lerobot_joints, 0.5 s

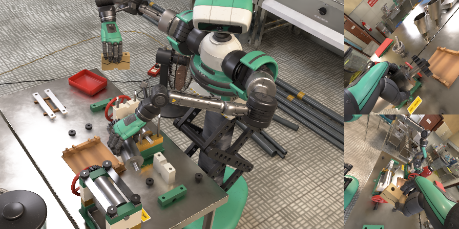R joints 122 67 -85 107 125 -79 -26, 432 -185 304, 0 1 -100, 31 95 1, 22, tips 16 28 124, 21 66 125, 4 65 125, -12 63 121, -28 62 109. L joints 116 47 -96 82 90 -65 20, 635 206 235, -1 0 -100, -95 30 1, 40, tips 18 -18 124, 21 -74 125, 4 -72 126, -13 -74 122, -28 -77 109. Torso joints 238. Base. Camera 1174 1072 1183, -50 -60 -62, -80 60 7
{"right_j1.pos": 121.6, "right_j2.pos": 67.0, "right_j3.pos": -85.3, "right_j4.pos": 106.9, "right_j5.pos": 125.0, "right_j6.pos": -78.9, "right_j7.pos": -26.5, "right_grip.pos": 23, "right_thumb_x.pos": 16.0, "right_thumb_y.pos": 28.0, "right_thumb_z.pos": 124.4, "right_index_x.pos": 20.6, "right_index_y.pos": 65.9, "right_index_z.pos": 125.4, "right_middle_x.pos": 4.2, "right_middle_y.pos": 64.6, "right_middle_z.pos": 125.0, "right_ring_x.pos": -12.3, "right_ring_y.pos": 62.9, "right_ring_z.pos": 121.3, "right_little_x.pos": -27.6, "right_little_y.pos": 61.7, "right_little_z.pos": 109.3, "left_j1.pos": 115.9, "left_j2.pos": 47.0, "left_j3.pos": -95.5, "left_j4.pos": 81.9, "left_j5.pos": 89.7, "left_j6.pos": -64.6, "left_j7.pos": 19.6, "left_grip.pos": 41, "left_thumb_x.pos": 18.4, "left_thumb_y.pos": -18.3, "left_thumb_z.pos": 123.8, "left_index_x.pos": 21.1, "left_index_y.pos": -73.7, "left_index_z.pos": 125.4, "left_middle_x.pos": 3.9, "left_middle_y.pos": -72.4, "left_middle_z.pos": 125.7, "left_ring_x.pos": -12.9, "left_ring_y.pos": -74.4, "left_ring_z.pos": 121.7, "left_little_x.pos": -28.4, "left_little_y.pos": -77.2, "left_little_z.pos": 109.0, "t1.pos": 237.9, "forward.pos": 0.0, "left.pos": 0.0, "turn_left.pos": 0.0}

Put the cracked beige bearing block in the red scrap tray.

{"right_j1.pos": 114.8, "right_j2.pos": 85.0, "right_j3.pos": -86.1, "right_j4.pos": 111.1, "right_j5.pos": 119.5, "right_j6.pos": -77.8, "right_j7.pos": -32.7, "right_grip.pos": 8, "right_thumb_x.pos": 16.0, "right_thumb_y.pos": 56.0, "right_thumb_z.pos": 113.4, "right_index_x.pos": 20.6, "right_index_y.pos": 48.9, "right_index_z.pos": 119.4, "right_middle_x.pos": 3.9, "right_middle_y.pos": 57.3, "right_middle_z.pos": 122.1, "right_ring_x.pos": -11.9, "right_ring_y.pos": 59.7, "right_ring_z.pos": 120.3, "right_little_x.pos": -27.3, "right_little_y.pos": 61.6, "right_little_z.pos": 109.2, "left_j1.pos": 116.5, "left_j2.pos": 47.0, "left_j3.pos": -95.4, "left_j4.pos": 82.3, "left_j5.pos": 89.6, "left_j6.pos": -65.2, "left_j7.pos": 19.8, "left_grip.pos": 26, "left_thumb_x.pos": 20.7, "left_thumb_y.pos": -69.3, "left_thumb_z.pos": 100.8, "left_index_x.pos": 20.1, "left_index_y.pos": -42.7, "left_index_z.pos": 115.0, "left_middle_x.pos": 4.7, "left_middle_y.pos": -56.3, "left_middle_z.pos": 119.6, "left_ring_x.pos": -12.2, "left_ring_y.pos": -66.5, "left_ring_z.pos": 120.4, "left_little_x.pos": -27.2, "left_little_y.pos": -73.6, "left_little_z.pos": 108.9, "t1.pos": 238.4, "forward.pos": 0.1, "left.pos": -0.1, "turn_left.pos": 0.0}
